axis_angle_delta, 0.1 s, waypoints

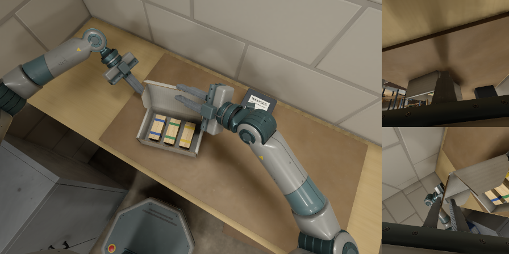R 633 -23 240, 29 88 -37, -69 -8 -72, 24. L 658 152 66, -18 -64 -74, 96 -27 0, 0. Base. Camera 354 -175 764, 33 15 -93, 37 -93 -1

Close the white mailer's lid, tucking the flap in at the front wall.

right position: -0.2 -0.1 0.4; rotation: -0.07 0.99 -0.10 1.7; gripper: 2.7
left position: -0.1 0.0 0.1; rotation: -0.32 -0.95 0.03 0.1
base: 0.0 0.0 0.0
